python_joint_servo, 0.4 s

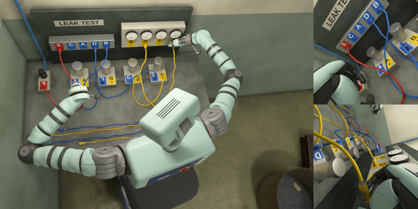R joints 53 65 -45 70 138 -63 -72, 592 -328 205, 45 9 -89, 17 97 18, 0, tips 18 28 90, 15 49 92, 4 29 70. L joints 43 69 -33 130 84 -108 92, 436 263 232, 0 10 -100, -100 0 0, 15, tips 14 -20 91, 14 -58 91, 6 -37 63. Torso joints 337. Base. Camera -148 249 1340, 33 -27 -90, -38 -92 14
right.servo_j([0.921, 1.138, -0.782, 1.225, 2.403, -1.100, -1.251])
right.gripper.move(0.000)
right.move_thumb(0.018, 0.028, 0.090)
right.move_index(0.015, 0.049, 0.092)
right.move_middle(0.004, 0.029, 0.070)
left.servo_j([0.747, 1.206, -0.573, 2.265, 1.463, -1.885, 1.610])
left.gripper.move(0.015)
left.move_thumb(0.014, -0.020, 0.091)
left.move_index(0.014, -0.058, 0.091)
left.move_middle(0.006, -0.037, 0.063)
torso.move(0.337)
base.move(0.000, 0.000, 0.000)

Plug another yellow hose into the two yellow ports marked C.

right.servo_j([0.923, 1.133, -0.783, 1.215, 2.401, -1.102, -1.253])
right.move_thumb(0.016, 0.037, 0.086)
right.move_index(0.017, 0.039, 0.086)
right.move_middle(0.004, 0.031, 0.074)
left.servo_j([0.750, 1.201, -0.576, 2.257, 1.462, -1.886, 1.606])
left.move_index(0.014, -0.059, 0.091)
